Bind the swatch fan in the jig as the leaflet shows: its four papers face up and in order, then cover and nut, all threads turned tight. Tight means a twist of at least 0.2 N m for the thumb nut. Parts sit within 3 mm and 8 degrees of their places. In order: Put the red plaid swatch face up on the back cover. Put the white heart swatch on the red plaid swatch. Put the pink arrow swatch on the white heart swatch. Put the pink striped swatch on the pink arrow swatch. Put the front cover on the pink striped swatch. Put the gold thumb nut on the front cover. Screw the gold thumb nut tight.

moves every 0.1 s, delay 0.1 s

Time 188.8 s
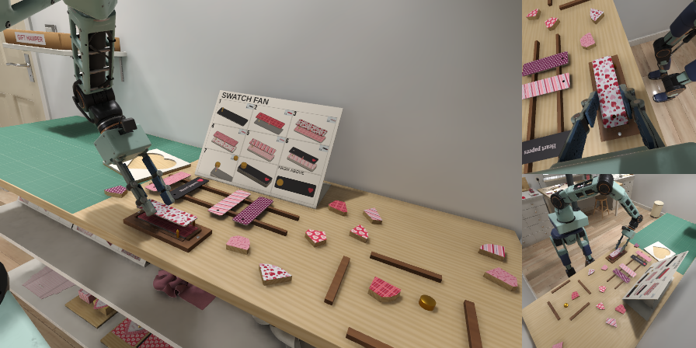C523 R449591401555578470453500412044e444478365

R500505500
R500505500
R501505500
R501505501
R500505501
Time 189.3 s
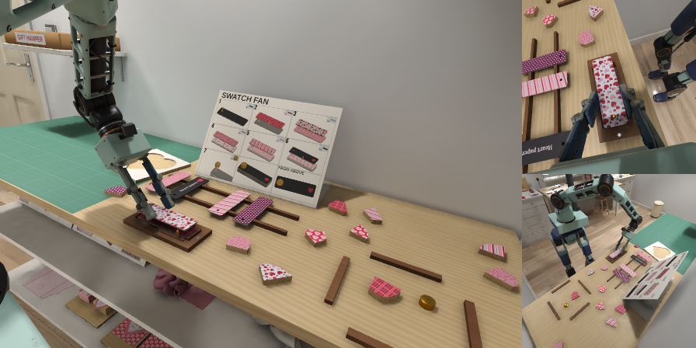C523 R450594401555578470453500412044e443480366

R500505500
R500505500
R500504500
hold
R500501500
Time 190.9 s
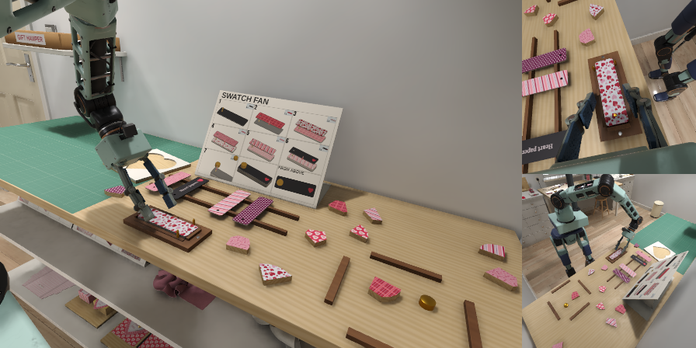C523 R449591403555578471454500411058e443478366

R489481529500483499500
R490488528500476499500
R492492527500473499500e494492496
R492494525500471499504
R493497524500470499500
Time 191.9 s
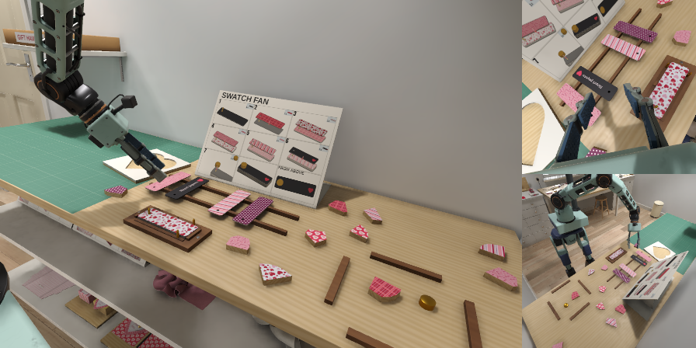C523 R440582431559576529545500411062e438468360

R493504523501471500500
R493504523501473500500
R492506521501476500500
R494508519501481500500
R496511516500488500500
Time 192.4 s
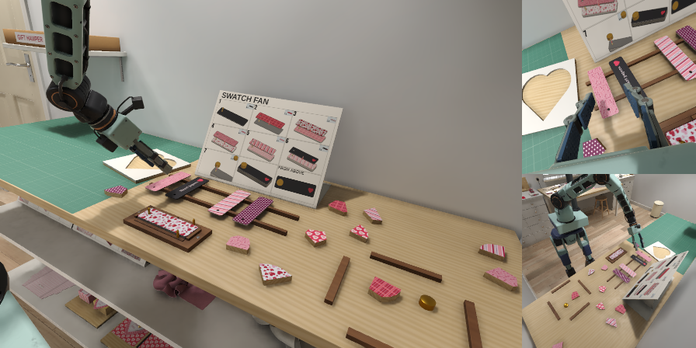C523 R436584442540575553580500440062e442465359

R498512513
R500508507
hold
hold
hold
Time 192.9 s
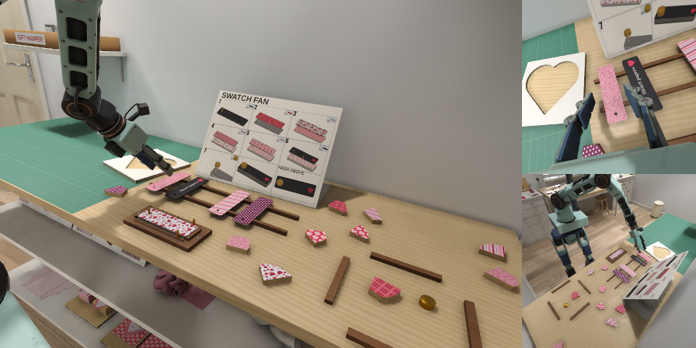C523 R435589448534575557586500449062e443469361

hold
R502511503501499500500
R503522505
R503524504
R502518503500500500473
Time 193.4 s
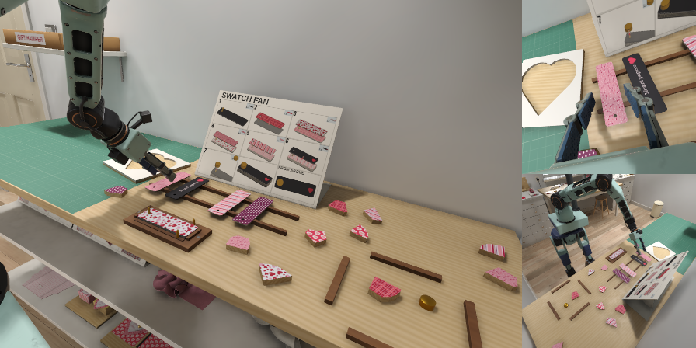C523 R436595449534574558586500450062e443473363

R501510501
R500504500
hold
hold
hold
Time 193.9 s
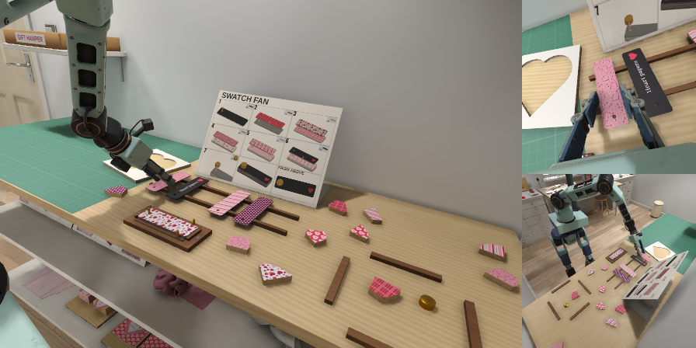C523 R437599450534574558586500450044e443477365

hold
hold
R500490498
R501481494500501500500
R505475485500505500500
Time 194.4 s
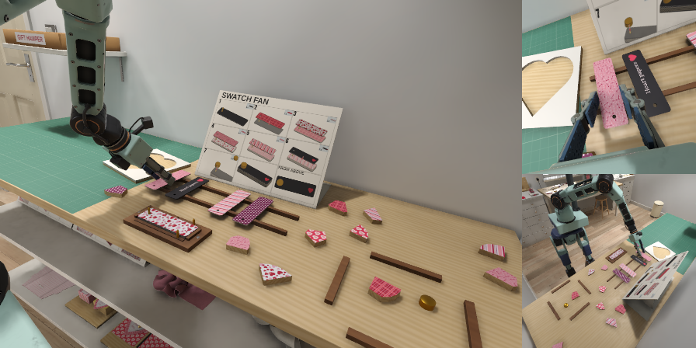C523 R437595449534574558586500449044e443473363

R508475477500510500500
R509480473499518500500
R509486471499525500500
R508491472499528500500
R507494473499529499500
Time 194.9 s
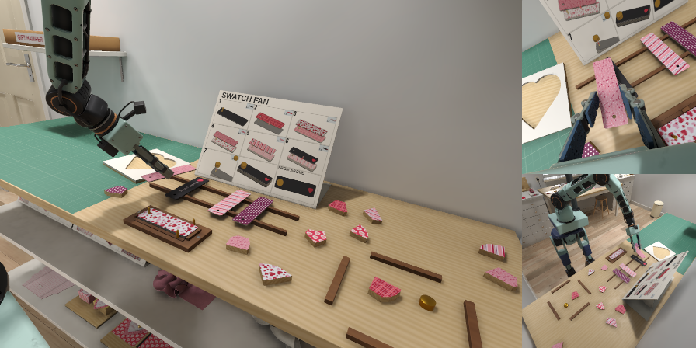C523 R441585434551575543563501423044e441465359

R508497473499529499500
R507499474500529500500
R507500474500529500500
R507501474499529500500
R507502475499529500500
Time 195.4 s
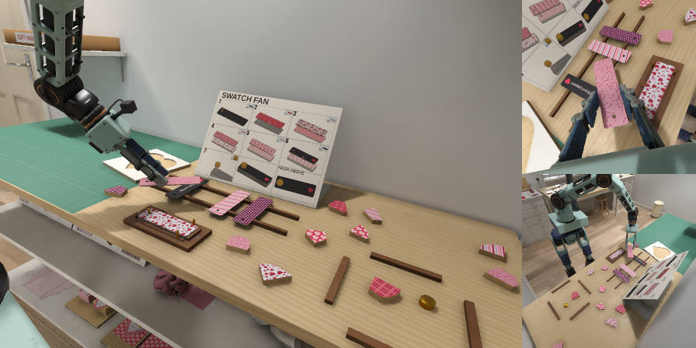C523 R445584420566575510514500401044e437471362

R507503475500529500500
R507504475500528499500
R507505474499527499500
R506507476499524500500
R505509480500520500500
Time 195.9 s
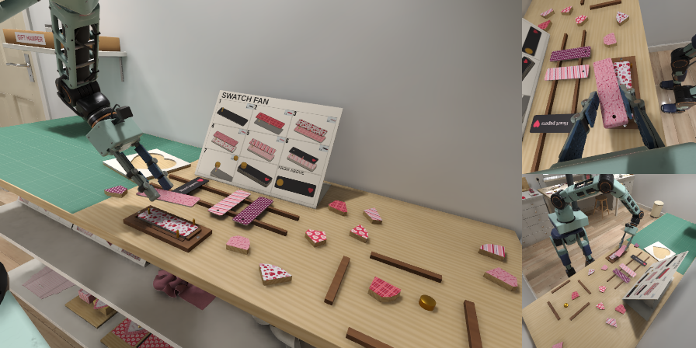C523 R448586406562574476463500407044e440477365

R504510485500512500500
R503512489500505500500
R502508495
hold
hold
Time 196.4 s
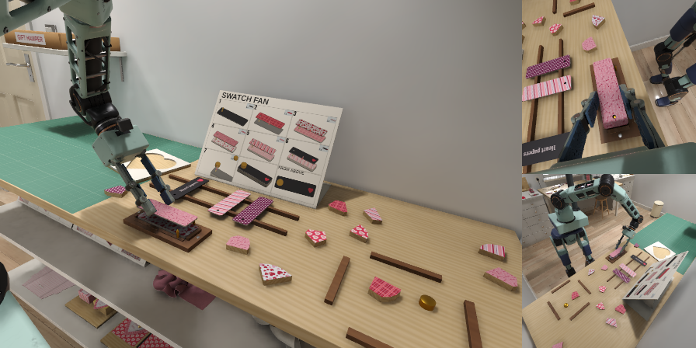C523 R449590401559574469453500412044e441480366

hold
R500500500
R500502500500501500500
R500504500
R500505500
R500505500
R500505500
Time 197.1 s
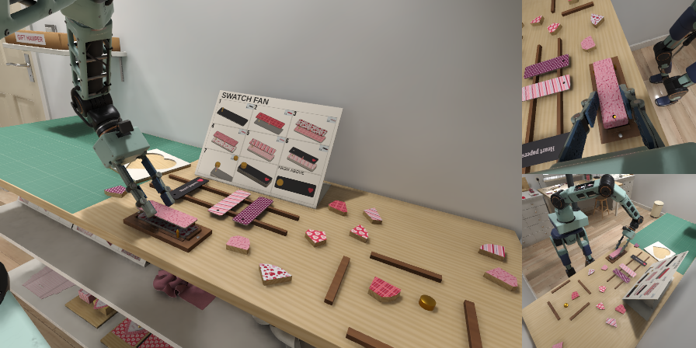C523 R449592401559574468452500412044e441481367

R500505500
R500505500
R500505500
R500505500
R500504500
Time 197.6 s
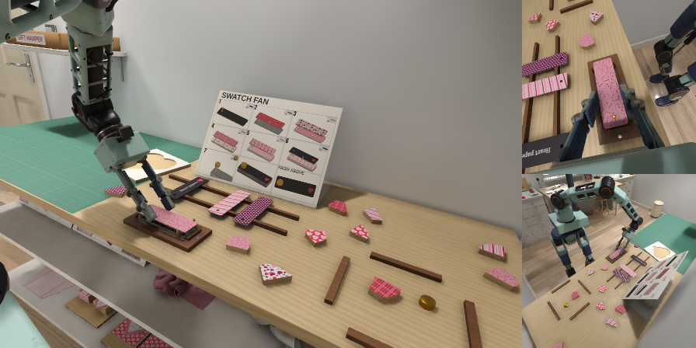C523 R449595401559574468452500412044e441483367

hold
hold
hold
R500500500500500500514
hold
hold
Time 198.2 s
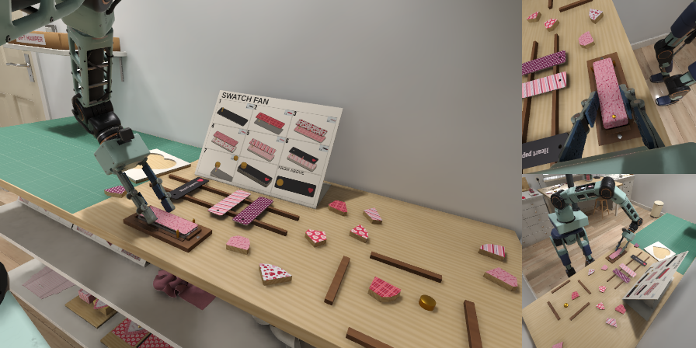C523 R449596401559574468452501412044e441484367

hold
hold
hold
R501496501
R502487501
R508478504500498500500
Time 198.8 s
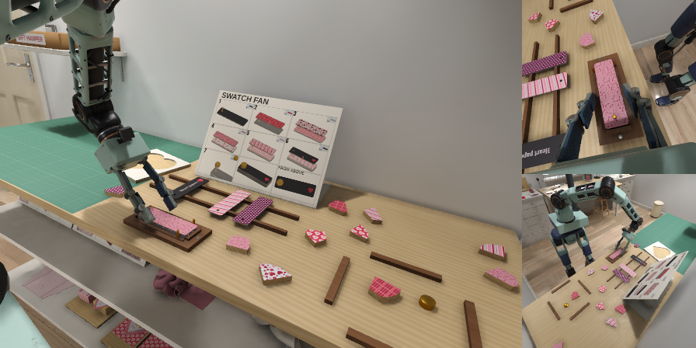C523 R450593401559574468452500412058e441482367

R518474509500494500500
R524477512500487501500
R523485512500479501500e514475489
R521490512500473500500
R520494512500471500500
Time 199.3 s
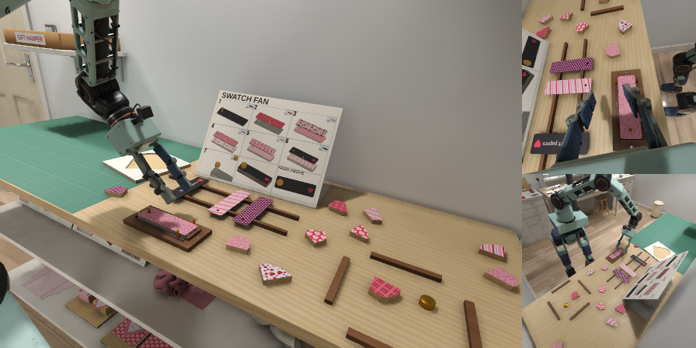C523 R461583407565575488481500402058e447469361

R519496511500471501504
R518498510500471501500
R517499510500471501500
R517500510500471501500
R517501510500472501500
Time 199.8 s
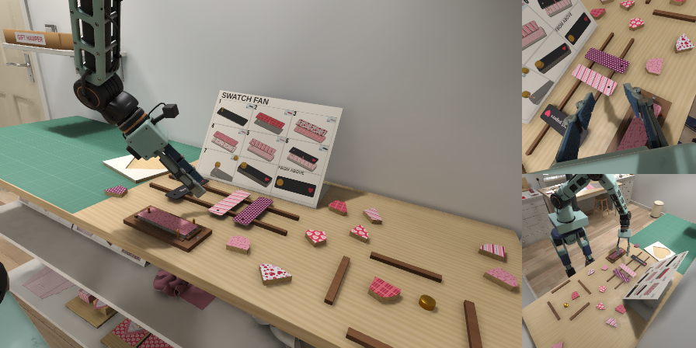C523 R471582413560576524536500407062e453456353

R517501510500471501500
R516502510500471501500
R517504510499472501500
R516507510499474501500
R515508510500478501500
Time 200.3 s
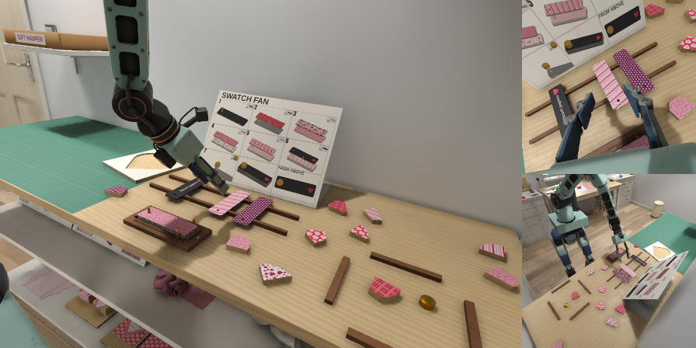C523 R481584418539577549578500438062e465451346

R513509508500484500500
R511511508501492500500
R506510506
R503505503
R501500501500500500500
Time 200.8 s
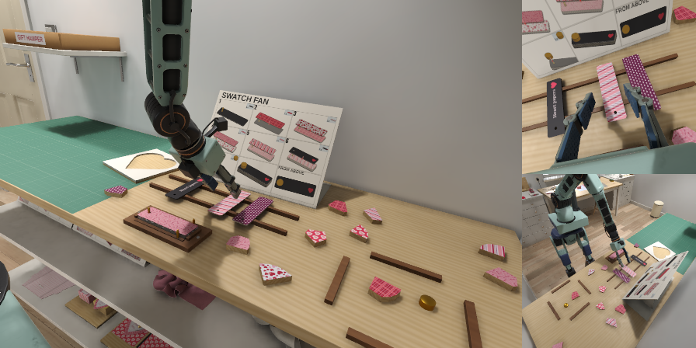C523 R485589421531577555587500451062e474455346

hold
hold
R501511503
R503522506500499500500
R503524506
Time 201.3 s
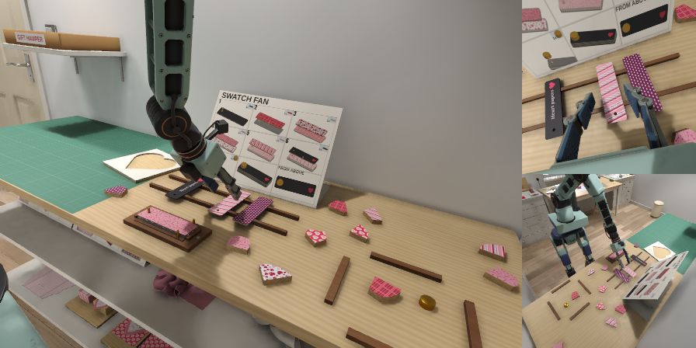C523 R486592422531578555587500451062e474457347

R502518503500500500473
R500510500
hold
R500500500
hold
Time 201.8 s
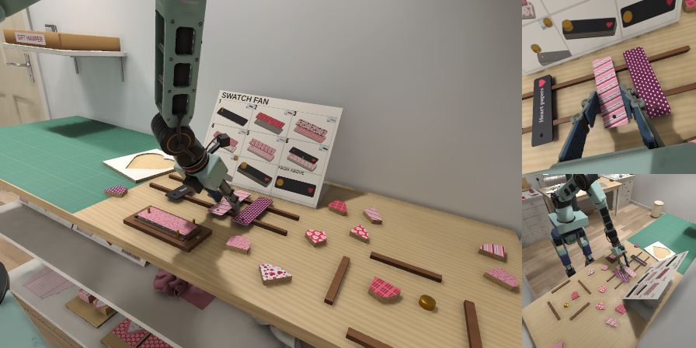C523 R487599424531578555587500451044e477464351

hold
hold
hold
R499491499
R496481498500501500500
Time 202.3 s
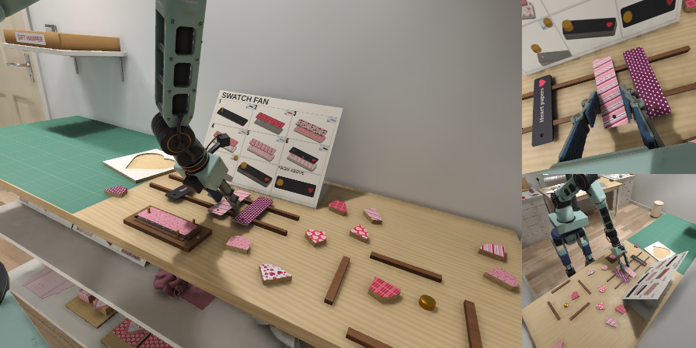C523 R487598423531578555587500451044e477464351

R488475493500505500500
R481475489500510500500
R478479487500518499500
R479486487500525499500
R479492487499528500500
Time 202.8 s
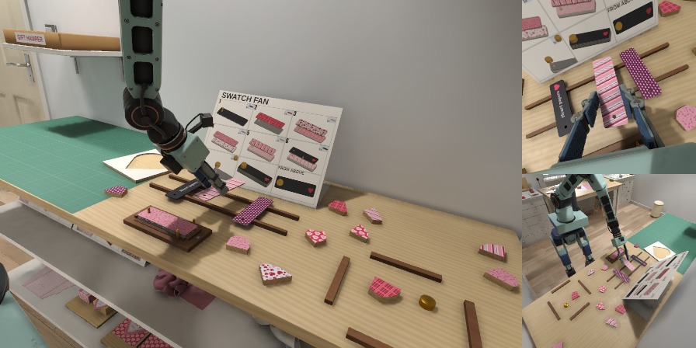C523 R477585418544577546572501431044e462453349

R480495487499529500500
R480497487500529500500
R480498487500529500500
R482500487499529500500
R481501487499529500500
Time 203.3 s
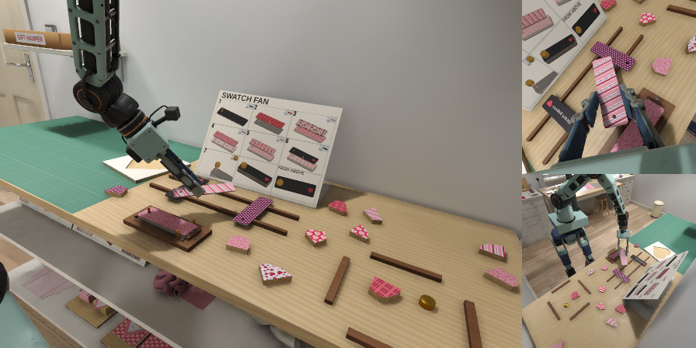C523 R466583411561578517525501403044e450458355

R481502488499529499500
R480502488500529500500
R481504488500528500500
R481505488500527500500
R482507489500524500500
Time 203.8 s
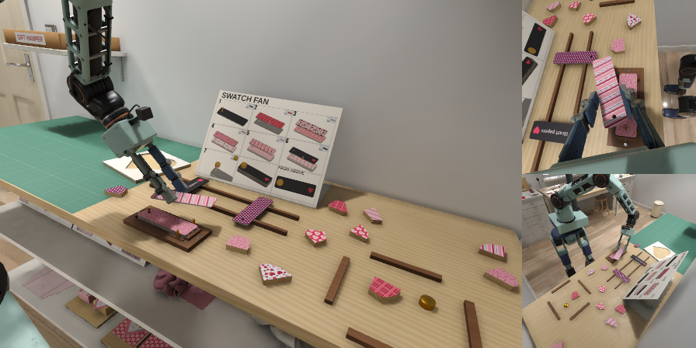C523 R455585404561578482471500404044e445470362

R485509490500519500500
R489511492500512500500
R492512495500505500500
R496508497500502500500
hold
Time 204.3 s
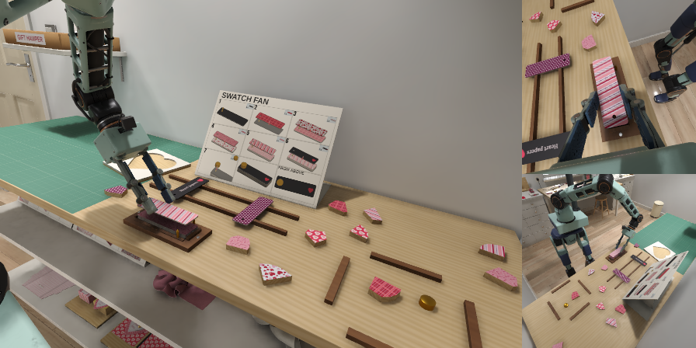C523 R450590401556577470453500412044e442477365

hold
hold
hold
R500501501
R499503501
R499504500
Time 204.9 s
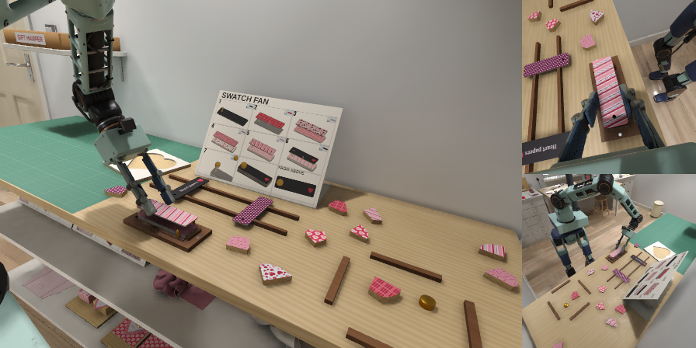C523 R449591401556577470453500412044e443477365

R500504500
R500504500
R500504500
R500505500
R500505500
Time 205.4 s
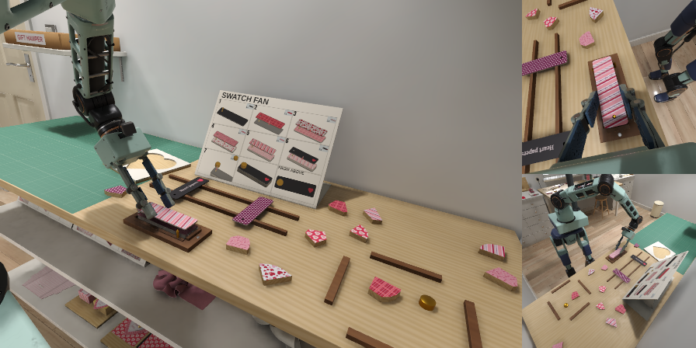C523 R450593401556577470453500412044e442479366

R500505500
R500504500
hold
hold
hold
R500500500500500500514
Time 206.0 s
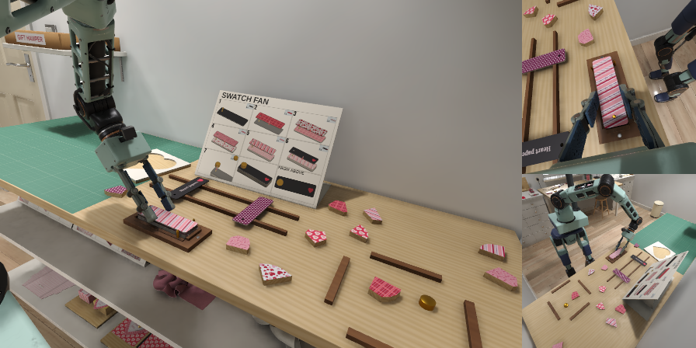C523 R450595401556577470453500412044e442480366

hold
hold
hold
R500495501
R500487502
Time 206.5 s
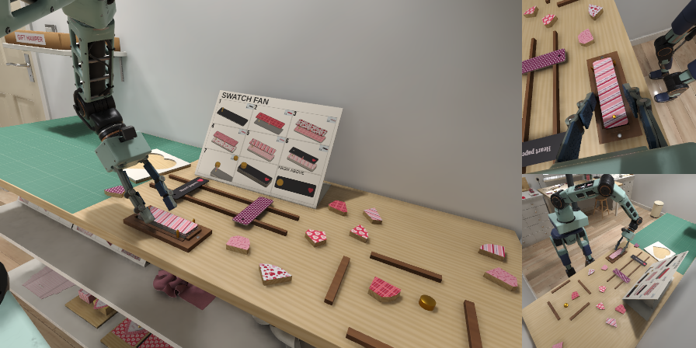C523 R450595401556577470453500412058e442480366

R500479508500498500500
R501475517500493500500
R502477524500486500500
R502485524500478499500
R502491522500473499500
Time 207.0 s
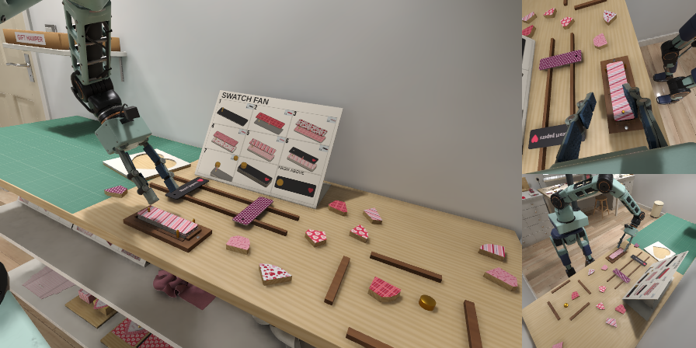C523 R450583409560578479467500406058e441473363

R502495521500471499500
R502497520500471499504
R501499519500471500500e506484492
R500499518500470500500e509483491
R501500518501470500500
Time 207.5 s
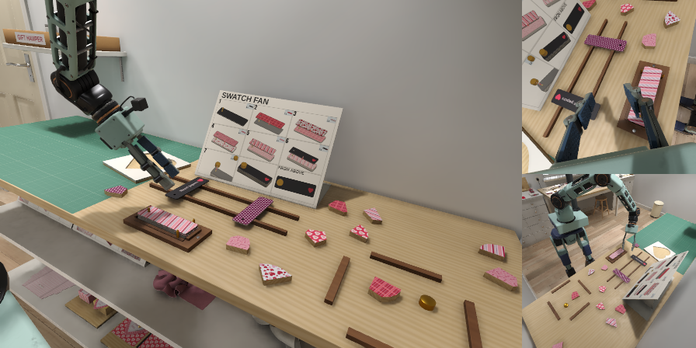C523 R451581420563577514522500402062e443464359

R500502518501471500500
R501502518500471499500
R501503518500471500500
R501505518501471500500
R501506518501474500500
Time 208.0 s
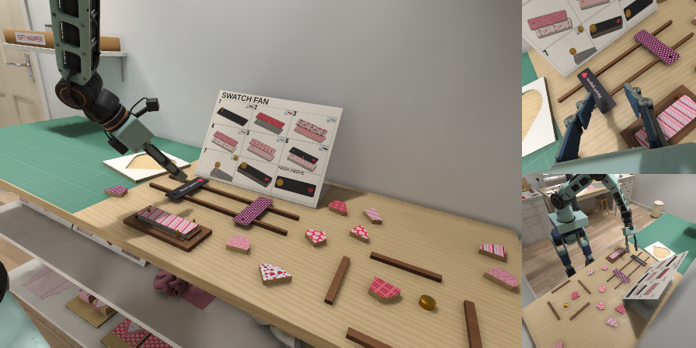C523 R452583431546576546571500429062e448458355

R501508517500478500500
R501509515500484501500
R502512511501492501500
R501510508501497500500
hold
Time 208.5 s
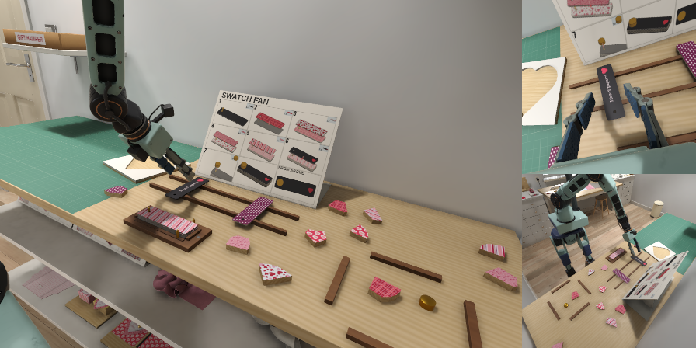C523 R452587438531576557588500453062e453460356

R500501501
hold
hold
R502511503
R503522505
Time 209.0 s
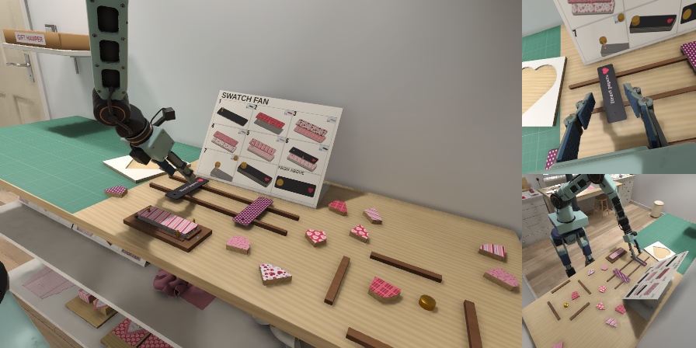C523 R453589439530575558589500454062e453463358

R503524505
R502519503500500500473
R501510501
hold
hold
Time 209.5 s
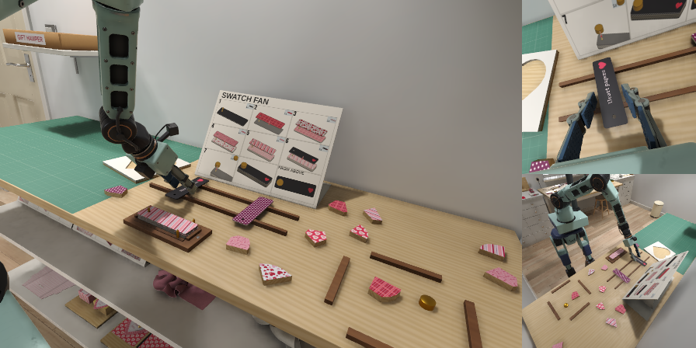C523 R454599441531576558589500454044e454470361

hold
hold
hold
hold
R500491498
